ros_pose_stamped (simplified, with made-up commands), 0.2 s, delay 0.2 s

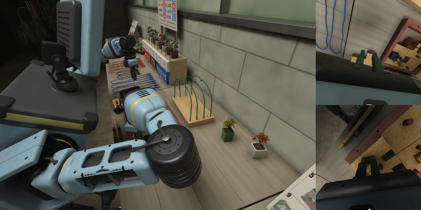R 330 -78 99, -2 -1 -100, 51 86 -2, 13. L 407 360 190, 0 -2 -100, 12 -99 2, 23. Base. Camera 293 -581 601, 21 80 -56, 95 -31 -8
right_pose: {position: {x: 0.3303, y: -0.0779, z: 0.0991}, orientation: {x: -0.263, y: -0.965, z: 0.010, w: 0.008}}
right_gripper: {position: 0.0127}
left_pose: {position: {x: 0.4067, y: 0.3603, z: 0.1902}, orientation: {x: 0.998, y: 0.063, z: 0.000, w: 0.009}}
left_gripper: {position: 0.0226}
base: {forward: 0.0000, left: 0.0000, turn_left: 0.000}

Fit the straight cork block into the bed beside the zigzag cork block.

right_pose: {position: {x: 0.3304, y: -0.0777, z: 0.0896}, orientation: {x: -0.263, y: -0.965, z: 0.005, w: 0.008}}
right_gripper: {position: 0.0000}
left_pose: {position: {x: 0.4065, y: 0.3603, z: 0.1902}, orientation: {x: 0.998, y: 0.063, z: 0.000, w: 0.009}}
base: {forward: -0.0001, left: 0.0001, turn_left: 0.000}
